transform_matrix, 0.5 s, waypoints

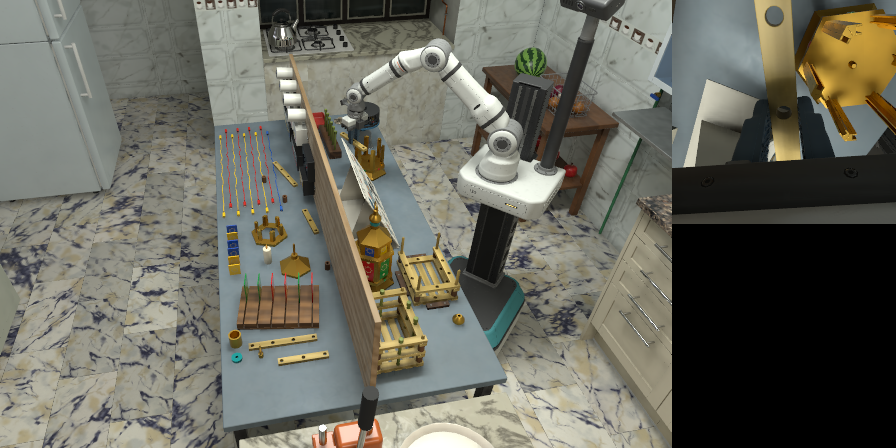R 174 -608 201, -1 -5 -100, -96 26 0, 21. Base. Camera 1823 480 1369, -62 -45 -64, -58 81 0
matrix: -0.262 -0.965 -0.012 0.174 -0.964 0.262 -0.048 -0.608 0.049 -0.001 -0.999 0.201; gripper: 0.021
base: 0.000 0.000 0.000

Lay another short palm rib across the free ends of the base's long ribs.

matrix: 0.077 -0.997 0.002 0.260 -0.996 -0.077 -0.055 -0.425 0.055 0.002 -0.998 0.239; gripper: 0.013
